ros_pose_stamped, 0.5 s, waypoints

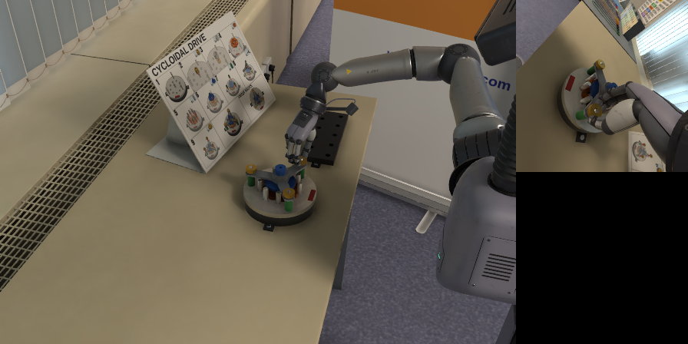R 450 -313 94, 0 -1 -100, 41 91 -1, 18, tips 13 24 104, 19 56 105, 5 53 105, -8 36 47. Base. Camera 233 772 903, 23 -76 -61, -96 -29 0
pose: {position: {x: 0.4498, y: -0.3133, z: 0.0941}, orientation: {x: 0.210, y: 0.978, z: -0.003, w: 0.002}}
gripper: {position: 0.0181}
thumb: {thumb_x: 0.0126, thumb_y: 0.0239, thumb_z: 0.1039}
index: {index_x: 0.0188, index_y: 0.0559, index_z: 0.1050}
middle: {middle_x: 0.0047, middle_y: 0.0532, middle_z: 0.1047}
ring: {ring_x: -0.0083, ring_y: 0.0360, ring_z: 0.0471}
base: {forward: 0.0000, left: 0.0000, turn_left: 0.000}

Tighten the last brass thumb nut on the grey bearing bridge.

pose: {position: {x: 0.4476, y: -0.3115, z: 0.0949}, orientation: {x: -0.159, y: 0.987, z: -0.002, w: 0.002}}
gripper: {position: 0.0264}
thumb: {thumb_x: 0.0128, thumb_y: 0.0190, thumb_z: 0.1040}
index: {index_x: 0.0183, index_y: 0.0607, index_z: 0.1053}
middle: {middle_x: 0.0042, middle_y: 0.0583, middle_z: 0.1052}
ring: {ring_x: -0.0082, ring_y: 0.0353, ring_z: 0.0477}
base: {forward: -0.0001, left: -0.0001, turn_left: 0.000}
